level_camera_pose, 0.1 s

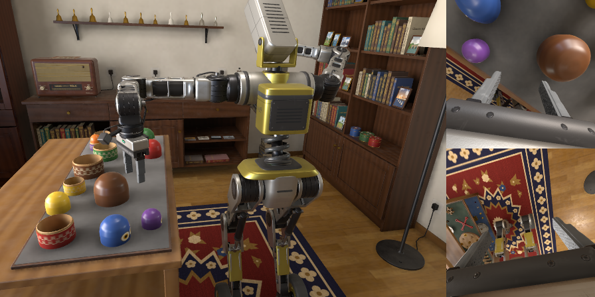R 263 267 1513, 0 100 0, 98 0 19, 110. L -249 399 796, 0 100 0, -65 -1 76, 69. Camera 519, 1 36 93, 100 -3 0
R566567628500600500598500519110 L438600449500600500435499576069

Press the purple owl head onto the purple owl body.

L445600438500600500435500576069
